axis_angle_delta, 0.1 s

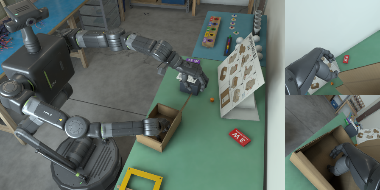R 628 -24 819, 13 2 -99, -7 100 1, 30, tips 15 25 124, 24 70 125, 6 69 126, -10 40 66, -21 40 59. L 769 63 1096, 25 2 -97, -97 -5 -25, 36, tips 15 -21 124, 24 -72 125, 6 -72 126, -10 -40 66, -21 -39 59. Base. Camera 873 -703 1825, -30 64 -70, 94 34 -9

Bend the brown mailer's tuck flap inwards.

right position: 0.2 -0.6 -1.1; rotation: -0.94 -0.17 -0.31 1.4; gripper: 2.8; thumb: 0.1 -0.1 0.1; index: -0.1 -0.4 0.0; middle: 0.0 0.0 0.0; ring: 0.0 0.0 0.0; little: 0.0 0.0 0.0
left position: -0.7 -1.1 -0.7; rotation: -0.02 -0.04 -1.00 4.4; gripper: 3.6; thumb: 0.0 0.0 0.0; middle: 0.0 0.0 0.0; ring: 0.0 -0.1 0.1; little: 0.0 0.0 0.0
base: 0.0 0.0 0.0
